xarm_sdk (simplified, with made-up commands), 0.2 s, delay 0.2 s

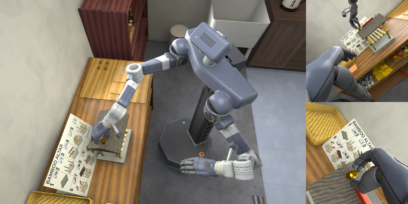R 678 71 314, 5 0 -100, 100 -1 5, 25, tips 14 26 124, 24 67 125, 7 66 125, -10 42 59, -22 41 52. L 313 409 395, 19 -15 -97, -77 60 -24, 96, tips 15 12 123, 21 -106 124, 4 -106 125, -13 -107 122, -28 -104 102. Base. Camera 589 567 1374, -21 -49 -85, -92 39 0
right.set_servo_cartesian([678.0, 71.4, 314.3, 177.2, -0.1, 89.7])
right.set_gripper_position(224)
right.move_thumb(14.3, 26.1, 124.0)
right.move_index(24.5, 66.9, 125.4)
right.move_middle(6.6, 65.9, 125.2)
right.move_ring(-9.7, 41.6, 58.5)
right.move_little(-22.3, 41.1, 52.2)
left.set_servo_cartesian([312.7, 409.1, 395.2, -166.1, -0.1, -127.9])
left.set_gripper_position(850)
left.move_thumb(15.1, 12.0, 123.1)
left.move_index(21.1, -105.7, 124.2)
left.move_middle(4.0, -106.2, 125.3)
left.move_ring(-12.5, -106.9, 121.5)
left.move_little(-28.1, -104.4, 102.2)
base.move(0.0, 0.0, 0.0)

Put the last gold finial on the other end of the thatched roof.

right.set_servo_cartesian([677.7, 71.2, 318.7, 177.2, -0.1, 89.7])
right.set_gripper_position(230)
right.move_thumb(15.2, 26.4, 124.0)
right.move_index(23.7, 67.5, 125.4)
right.move_middle(6.6, 67.1, 125.2)
right.move_ring(-9.7, 40.8, 63.3)
right.move_little(-21.6, 39.5, 59.5)
left.set_servo_cartesian([312.6, 409.4, 394.9, -166.1, -0.1, -127.9])
